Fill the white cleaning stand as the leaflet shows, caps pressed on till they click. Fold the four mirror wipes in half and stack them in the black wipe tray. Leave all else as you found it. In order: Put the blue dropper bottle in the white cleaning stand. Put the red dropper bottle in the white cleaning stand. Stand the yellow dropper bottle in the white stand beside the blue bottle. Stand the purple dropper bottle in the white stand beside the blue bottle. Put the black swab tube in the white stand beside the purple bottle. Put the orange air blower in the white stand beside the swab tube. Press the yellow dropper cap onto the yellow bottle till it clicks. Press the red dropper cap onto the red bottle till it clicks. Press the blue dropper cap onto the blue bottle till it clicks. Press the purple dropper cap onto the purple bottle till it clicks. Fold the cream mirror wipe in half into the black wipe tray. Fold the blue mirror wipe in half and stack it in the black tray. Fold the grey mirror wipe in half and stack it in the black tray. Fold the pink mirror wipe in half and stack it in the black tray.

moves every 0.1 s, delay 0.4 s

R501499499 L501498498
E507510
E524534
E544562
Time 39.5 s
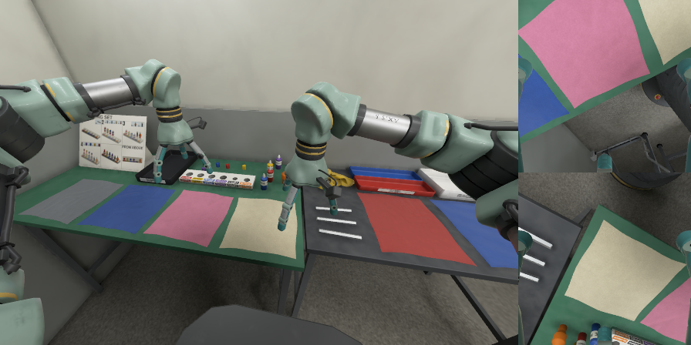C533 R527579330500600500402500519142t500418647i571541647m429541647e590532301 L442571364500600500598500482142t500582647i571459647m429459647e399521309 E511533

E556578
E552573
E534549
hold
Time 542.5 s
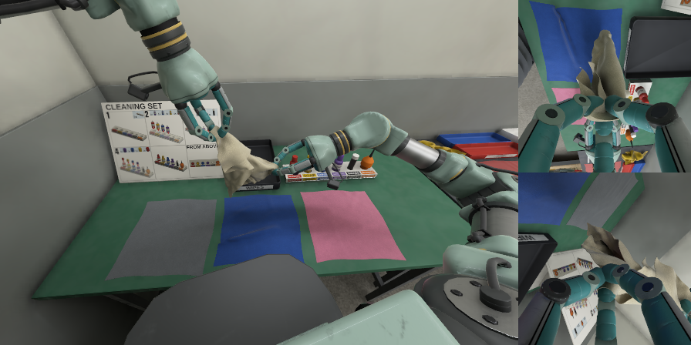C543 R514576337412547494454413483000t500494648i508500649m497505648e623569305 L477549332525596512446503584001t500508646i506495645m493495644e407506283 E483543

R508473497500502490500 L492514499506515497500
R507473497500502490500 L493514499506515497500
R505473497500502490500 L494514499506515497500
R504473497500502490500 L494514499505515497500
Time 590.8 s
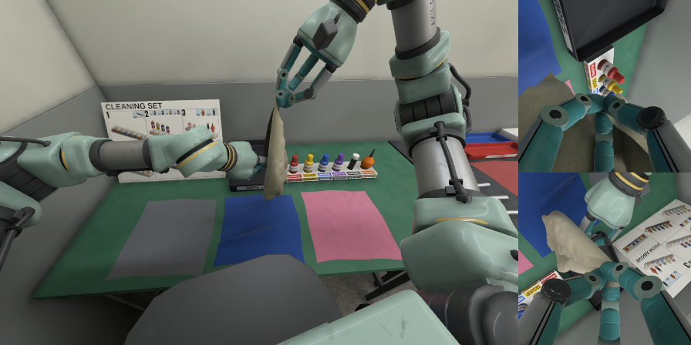C544 R513535339452587506445465576000t500495647i509498648m500507647e583539332 L500584345547564561450462578000t500505649i507496648m490493649e404547295 E483543

Lt500469477i466520468m535521468
Lt500469478m534521469
hold
hold
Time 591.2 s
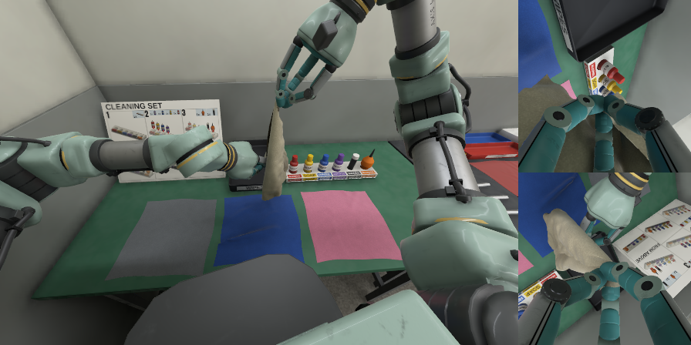C544 R513535339452587506445465576000t500495647i509498648m500507647e583539332 L500584345547564561450462578000t500505648i506496648m492494648e404547295 E483543

hold
hold
hold
hold
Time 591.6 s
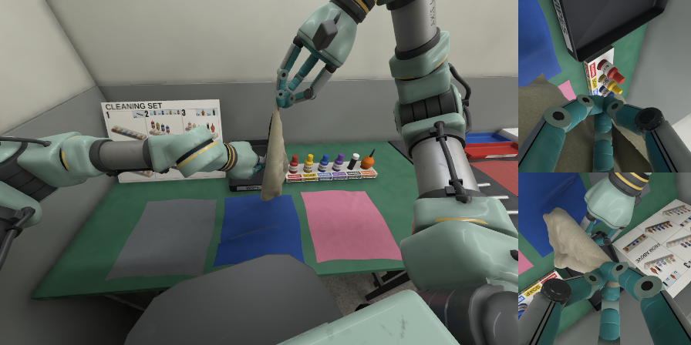C544 R513535339452587506445465576000t500495647i509498648m500507647e583539332 L500584345547564561450462578000t500504648i506496648m493494648e404547295 E483543

hold
hold
hold
hold
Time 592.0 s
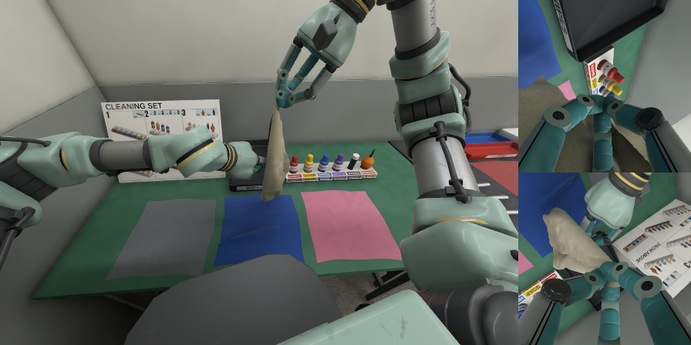C544 R513535339452587506445465576000t500495647i509498648m500507647e583539332 L500584345547564561450462578000t500504648i506496648m495493647e404547295 E483543

hold
hold
hold
Lm531521471
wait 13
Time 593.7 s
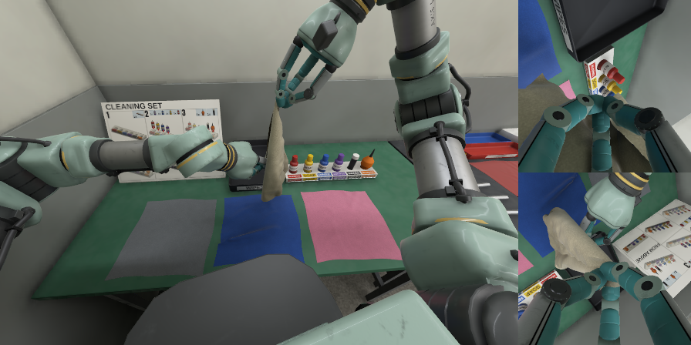C544 R513535339452587506445465576000t500495647i509498648m500507647e583539332 L500584345547564561450462578000t500504648i506496648m495493647e404547295 E483543

R499499499501499500500 L498498498499500500500
R499499499502497500500 L496497497499501500500
R500499499503495499500 L493496496499502501500
R500499499504493499500 L491495494499502501500
R500499500505491499500 L490494493499503501500
R501500500505490499500 L489493492498503501500
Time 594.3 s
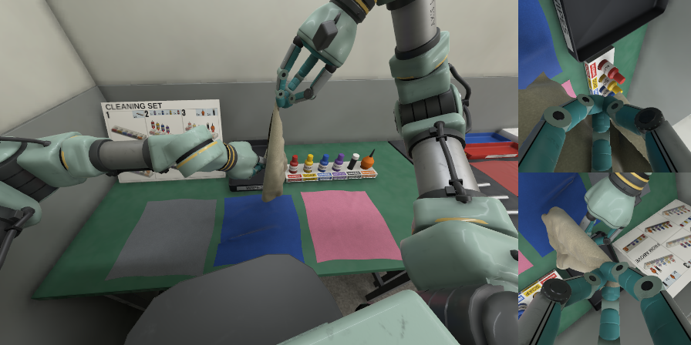C544 R513535339452587506444464575000t500495647i509498648m500507647e583539332 L499584345547565560451462578000t500504648i506496648m495493647e403547294 E483543

R501500500506490499500 L489492492498503501500
R501500500506490499500 L489492492498503502500
R501499500506490499500 L488492492498503502500
R501499500506489499500 L488492493498504502500
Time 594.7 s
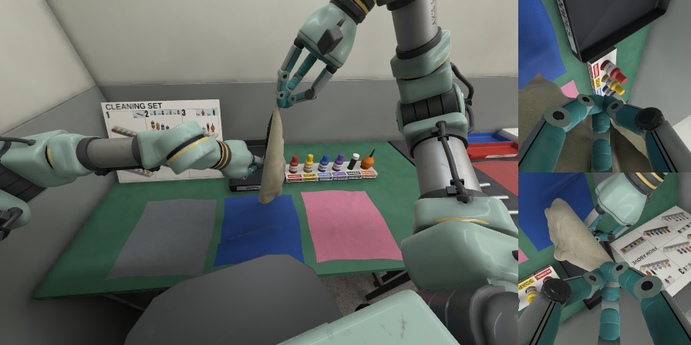C544 R513535340452588506437461567000t500495647i509498648m500507647e584538332 L496582343548566558454463580000t500504648i506496648m495493647e400545292 E483543

R500499500506489499500 L488492493498504502500
R500500500506489499500 L489491494498504502500
R500500500506490499500 L489490493498504502500
R501500500506490499500 L489490493498503502500
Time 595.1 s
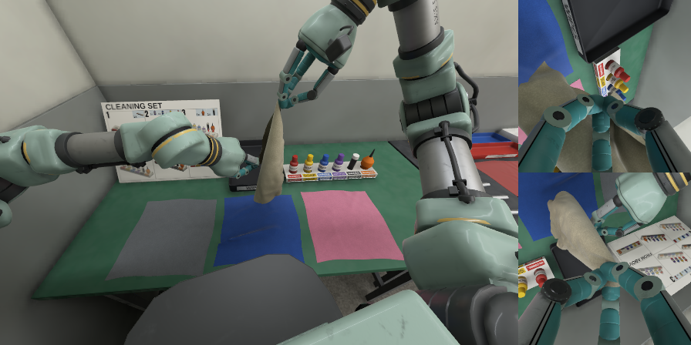C544 R514535340452588506429457555000t500495647i509498648m501507647e585538331 L492580341548569554458464583000t500504648i506496648m495493647e396543290 E483543

R501500500506490498500m529475469 L489490493498503503500e492489492
R501500500506490498500 L490490493497504503500e494489493
R500499500505490499500 L491490494e494490493
R500499500504492499500 L492491494498503502500
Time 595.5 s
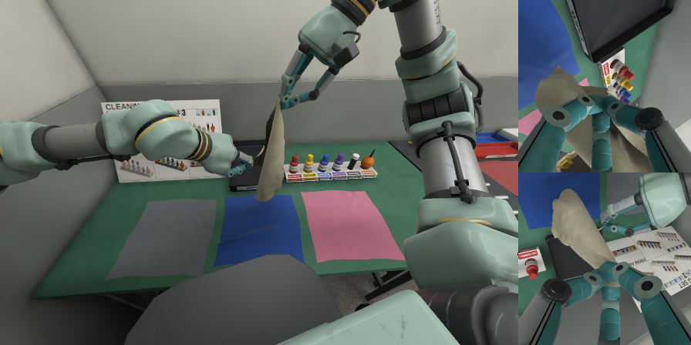C544 R514536341452588506422454542000t500496647i509498648m501507647e586538331 L488577339549571550462465586000t500504648i506496648m495493647e393540287 E483543

R500499500503494499500 L494493496
R500499499503496499500 L495495497499502501500
hold
hold
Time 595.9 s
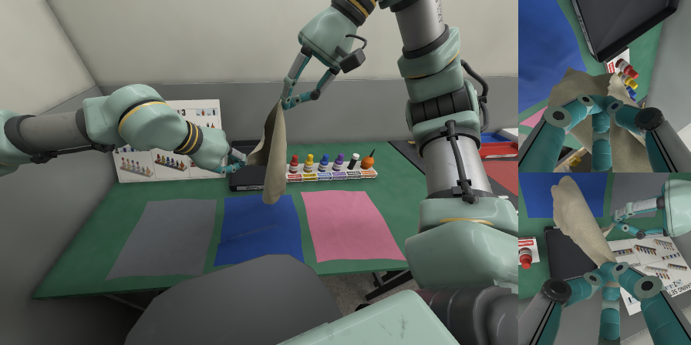C544 R515536342453588506417453530000t500496647i509498648m501507647e587537330 L485574337549574546467467588000t500504648i506496648m495493647e391536284 E483543

hold
hold
hold
hold
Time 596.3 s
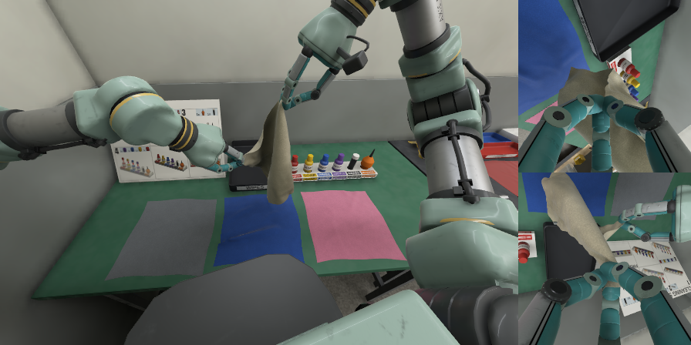C544 R515536342453588507415453526000t500496647i509498648m501507647e587536330 L484573336549575545469467589000t500504648i506496648m495493647e390535283 E483543

hold
hold
hold
hold
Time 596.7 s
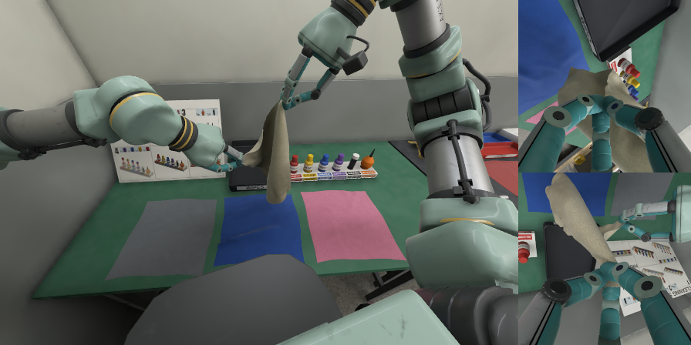C544 R515536342453588507415453526000t500496647i509498648m501507647e587536330 L484573336549575545469467589000t500504648i506496648m495493647e390535283 E483543

hold
hold
hold
hold
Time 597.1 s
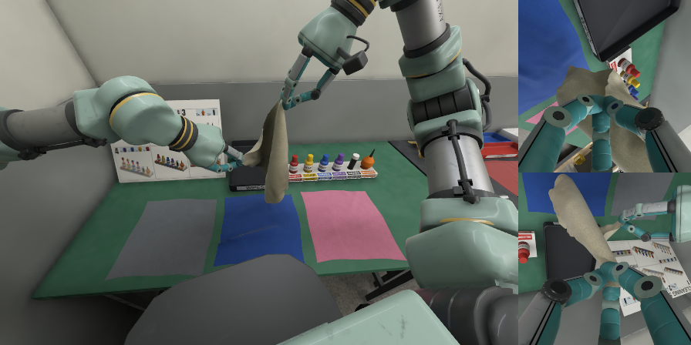C544 R515536342453588507415453526000t500496647i509498648m501508647e588536330 L484573336549575545469467589000t500504648i506496648m495493647e391535283 E483543

hold
hold
hold
hold
